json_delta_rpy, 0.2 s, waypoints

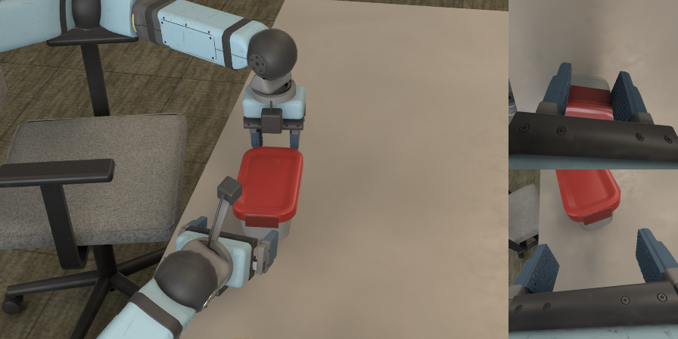R 587 242 117, 9 92 -39, 100 -9 0, 94. L 582 512 82, 0 1 -100, 99 11 0, 49. Camera 858 -589 898, -22 76 -61, 97 24 -5

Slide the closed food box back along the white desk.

{"right": {"position": {"x": 0.0, "y": -0.1, "z": 0.0}}, "left": {"position": {"x": 0.8, "y": 1.0, "z": 10.0}, "rotation": {"roll": -0.5, "pitch": 0.1, "yaw": 2.5}, "grip": 0.42}}
